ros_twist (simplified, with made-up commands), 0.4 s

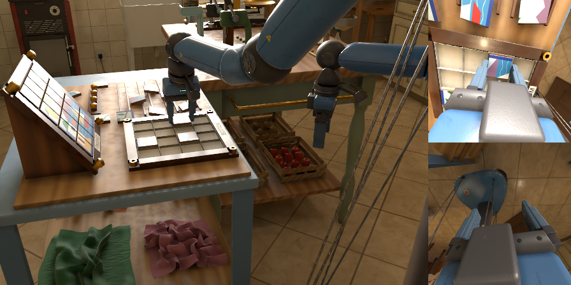R 192 -222 890, 0 0 -100, 0 -100 0, 94. L 576 -135 924, 16 -21 -97, -82 -58 -1, 49. Base. Camera 91 829 1399, 33 -82 -46, -93 -36 -1

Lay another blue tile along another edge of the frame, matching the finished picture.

right_twist: {linear: {x: 0.000, y: 0.000, z: 0.000}, angular: {x: 0.00, y: 0.00, z: 0.00}}
right_gripper: {position: 0.056}
left_twist: {linear: {x: 0.001, y: 0.000, z: -0.003}, angular: {x: 0.00, y: 0.00, z: 0.00}}
left_gripper: {position: 0.064}
cmd_vel: {linear: {x: 0.000, y: 0.000}, angular: {z: 0.000}}
